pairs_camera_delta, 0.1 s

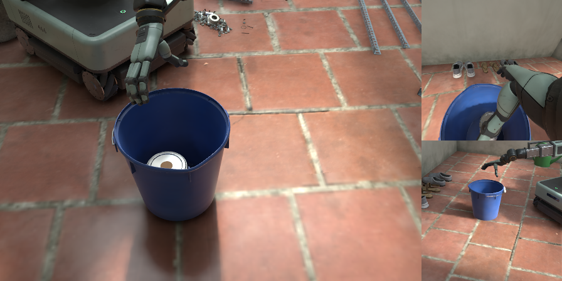R -95 -122 915, 40 81 43, -48 58 -65, 96, tips 15 -36 106, 21 130 107, 4 130 108, -12 131 105. Camera 950, 0 -69 -73

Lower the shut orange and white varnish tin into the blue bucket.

done
